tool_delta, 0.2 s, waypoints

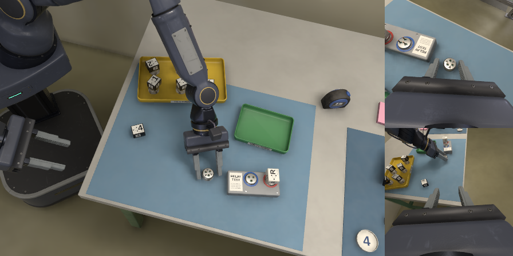R -257 708 263, 84 55 -3, -4 0 -100, 48. L 92 846 273, 13 71 -69, -98 0 -19, 47. Camera 865, 5 90 43, 100 -6 0

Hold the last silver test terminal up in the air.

R500500500 L500500501500500500461
